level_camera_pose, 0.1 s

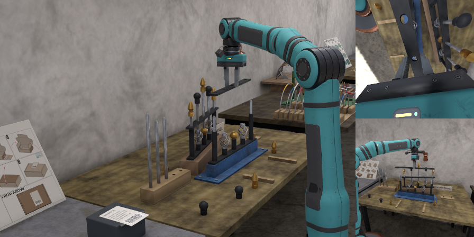R 211 302 1841, 0 100 -1, -89 0 46, 30. Base. Camera 1410, -1 23 97, 100 3 0
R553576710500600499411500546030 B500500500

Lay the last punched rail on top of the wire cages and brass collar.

R555589713500600500416500554020
